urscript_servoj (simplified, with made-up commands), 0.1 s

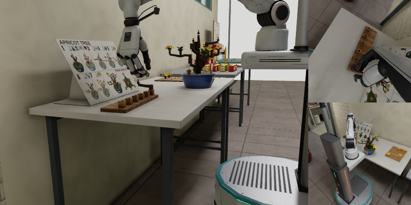R joints -40 57 55 -22 82 -65, 563 419 869, -13 -60 -79, 10 79 -61, 21, tips 22 46 176, 34 87 178, 9 88 178, -14 57 94, -30 55 85. Torso joints 526. Base. Camera 70 1471 945, 39 -90 -19, -92 -39 -2
servoj([-0.7041, 0.9905, 0.9681, -0.3826, 1.4399, -1.1355])
rq_move(217)
set_thumb([0.022, 0.046, 0.176])
set_index([0.034, 0.087, 0.178])
set_middle([0.009, 0.088, 0.178])
set_ring([-0.014, 0.057, 0.094])
set_little([-0.030, 0.055, 0.085])
set_torso([0.526])
set_base([0.000, 0.000, 0.0000])

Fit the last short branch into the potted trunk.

servoj([-0.7114, 0.9567, 1.0421, -0.3254, 1.2965, -1.2311])
rq_move(216)
set_thumb([0.022, 0.045, 0.176])
set_little([-0.030, 0.055, 0.084])
